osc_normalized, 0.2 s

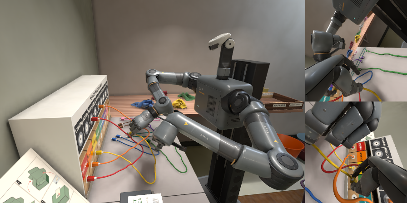R 552 28 136, 50 -42 -76, 76 64 15, 3, tips 16 32 123, 24 58 125, 6 45 63, -13 42 57. L 450 133 109, 20 -37 -91, 45 86 -25, 13, tips 17 -26 124, 25 -67 125, 6 -44 75, -13 -40 67. Base. Camera 655 765 567, -26 -91 -33, -96 27 1

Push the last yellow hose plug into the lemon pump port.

[-0.007, 0.134, 0.258, 0.025, 0.048, 0.102, 1.00, 0.000, 0.000, 0.000, 0.000, 0.000, 0.000, 0.000, 0.000, 0.000, -0.001, 0.007, -0.010, -0.069, -0.203, -0.042, -0.091, -0.160, -0.245, 0.73, 0.000, 0.000, 0.000, 0.000, 0.000, 0.000, 0.000, 0.000, 0.000, 0.000, 0.000, 0.000, 0.000, 0.000, 0.000]
